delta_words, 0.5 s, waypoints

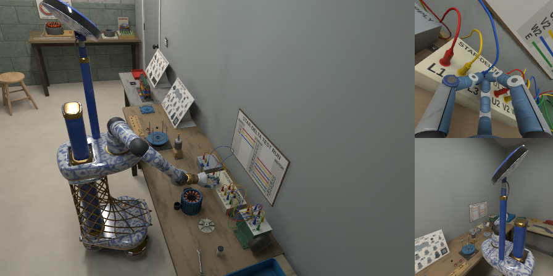R 201 1212 1212, 89 30 34, 40 -19 -90, 1, tips 0 -9 143, 9 6 144, -2 5 141. Base. Camera 1302, 7 59 80, 99 -11 0

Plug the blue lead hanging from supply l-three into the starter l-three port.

R down 3 tipleft 1 open 17t500520487i474484478m519485482 B500500500
